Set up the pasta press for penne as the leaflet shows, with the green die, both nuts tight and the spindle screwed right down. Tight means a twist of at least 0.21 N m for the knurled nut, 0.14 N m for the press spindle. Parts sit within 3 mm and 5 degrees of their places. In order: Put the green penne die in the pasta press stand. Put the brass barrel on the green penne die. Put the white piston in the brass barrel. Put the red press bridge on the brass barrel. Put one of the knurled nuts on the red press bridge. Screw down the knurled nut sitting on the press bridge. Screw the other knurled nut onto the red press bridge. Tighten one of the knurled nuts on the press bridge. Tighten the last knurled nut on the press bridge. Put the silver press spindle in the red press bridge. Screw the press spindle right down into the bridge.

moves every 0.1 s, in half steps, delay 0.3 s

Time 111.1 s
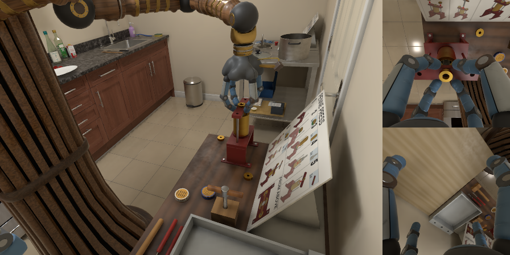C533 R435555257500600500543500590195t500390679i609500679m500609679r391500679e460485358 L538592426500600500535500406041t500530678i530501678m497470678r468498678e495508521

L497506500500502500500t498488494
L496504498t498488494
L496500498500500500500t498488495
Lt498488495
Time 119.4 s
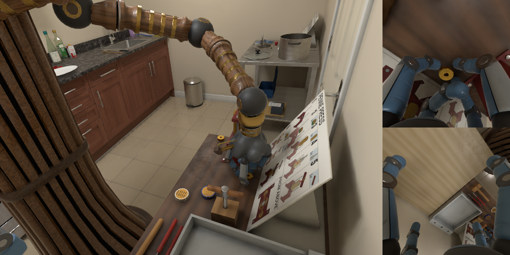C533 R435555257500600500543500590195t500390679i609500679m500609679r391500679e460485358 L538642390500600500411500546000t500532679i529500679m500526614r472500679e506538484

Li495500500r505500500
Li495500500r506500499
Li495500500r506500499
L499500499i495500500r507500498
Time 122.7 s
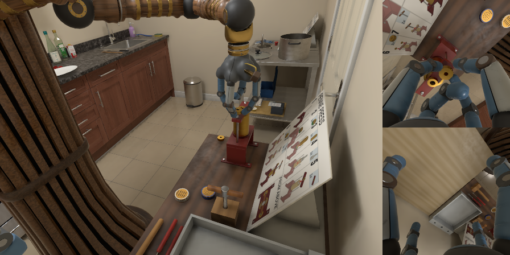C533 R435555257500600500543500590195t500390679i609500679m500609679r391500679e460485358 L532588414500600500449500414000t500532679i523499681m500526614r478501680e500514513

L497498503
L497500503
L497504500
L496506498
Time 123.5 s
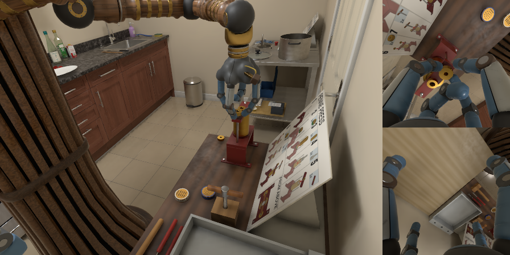C533 R435555257500600500543500590195t500390679i609500679m500609679r391500679e460485358 L532590414500600500449500414000t500532679i523499681m500526614r479501680e500515513

L497500500500592500500e503498495
L497498500500596500500
L497498500500596500500
L497498500500594500500
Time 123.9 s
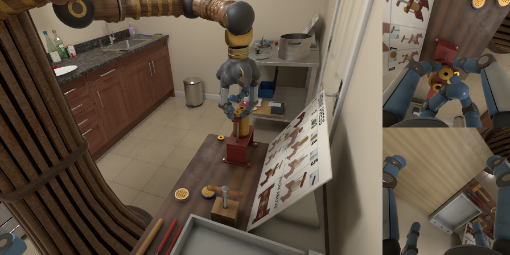C533 R435555257500600500543500590195t500390679i609500679m500609679r391500679e460485358 L532591414500600500420500440000t500532679i522497681m500526614r479503680e500514513

L496498498500594500500
L496498498501588499500e505500490
L496496498501554499500
L496494498501518501500
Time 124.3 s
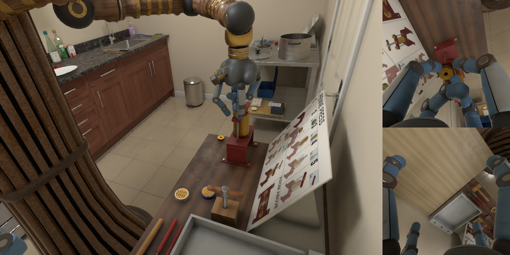C533 R435555257500600500543500590195t500390679i609500679m500609679r391500679e460485358 L532591414500600500400500510000t500532679i522497681m500526614r479503680e500512513

hold
L497494500
hold
hold
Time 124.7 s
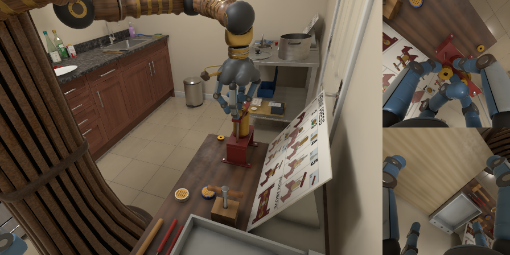C533 R435555258500600500543500590195t500390679i609500679m500609679r391500679e460485358 L532591414500600500409500542000t500532679i522496681m500526614r479502680e500511513

L496494498i498503499r507499497
L496490498i499501500r502500499
L496484498i501500500r499500500
L499482499t500501500
L499482499t500499500
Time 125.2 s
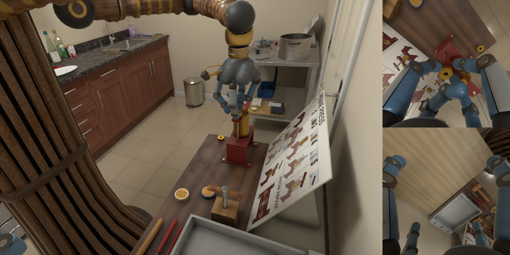C533 R435555257500600500543500590195t500390679i609500679m500609679r391500679e460485358 L532590414500600500409499542000t500532679i523498681m500526614r479502680e500511513

L496482498t500498500i502500499m500491524r497500500
L496488498t500496500i506502498m500480539r493499499
L497494500t500496500i505502499m500471547
Lm500469534r496499499
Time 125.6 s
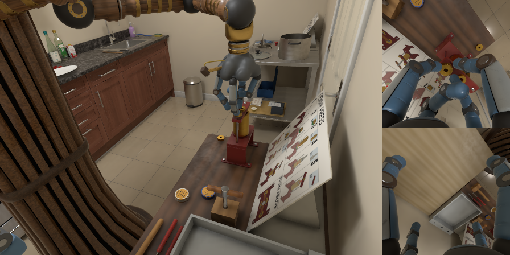C533 R435555257500600500543500590195t500390679i609500679m500609679r391500679e460485358 L532587414500600501409500542000t500532679i523497681m500526614r478502680e500509513

Lt500499500i501501500m500469526
L496500498m500475517r500499500
L496504498m500483510
L496508498m500491505
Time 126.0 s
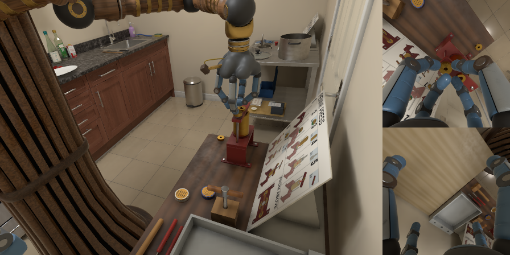C533 R435555257500600500543500590195t500390679i609500679m500609679r391500679e460485358 L532586414500600500409499542012t500528679i528499679m500495664r472501679e500508513

L499512499m500495502
L499512499
L497512500
hold
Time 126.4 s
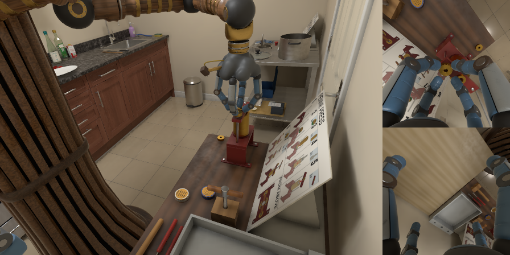C533 R435555257500600500543500590195t500390679i609500679m500609679r391500679e460485358 L532587414500600501409499542034t500528679i528500679m500475678r472500679e500509513

L497500500
hold
hold
L496502498t500505500i505500500m500494500r494500500
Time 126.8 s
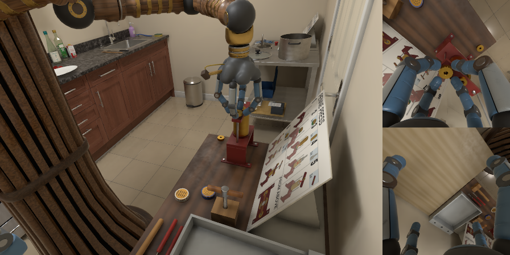C533 R435555257500600500543500590195t500390679i609500679m500609679r391500679e460485358 L532590414500600500409499542035t500528679i528500679m500473679r472500679e500510513

L493506501t500511500i511500500m500489500r489500500
L487504504t500516500i516500500m500484500r484500500
L481498506
L477498507
L478500509
L481502509
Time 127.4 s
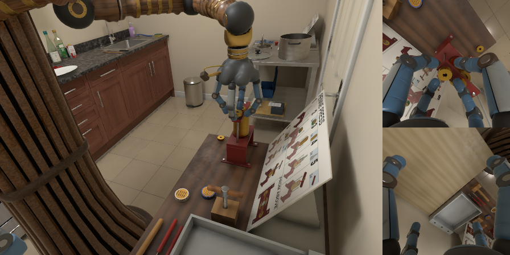C533 R435555257500600500543500590195t500390679i609500679m500609679r391500679e460485358 L531591414500600501409499542055t500538679i537500679m500463678r463500679e500511513

L480502507m500499500
L475500493
L467500481500500500500
L461500487m502507499
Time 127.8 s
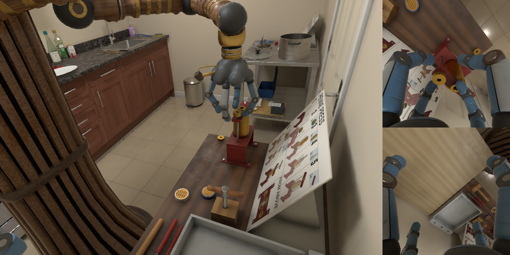C533 R435555258500600500543500590195t500390679i609500679m500609679r391500679e460485358 L528591416500600500409500542069t500545679i544500679m500456679r456500679e498511516

L457498503m502510498
L461496522m500512498
L471494537m497512498
L494490554m495509498
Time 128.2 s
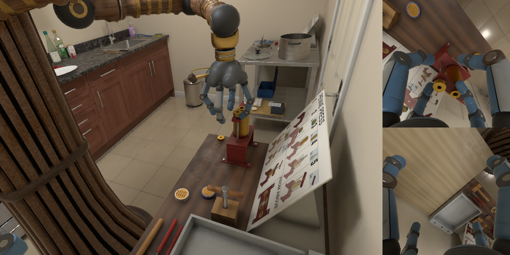C533 R435555257499600500543500590195t500390679i609500679m500609679r391500679e460485358 L522591414500600500409500542078t500545679i544500679m501447680r456500679e499511516

L519492561e472502541
L538500525m498498500
L548508479m500496501
L535506452m500495501
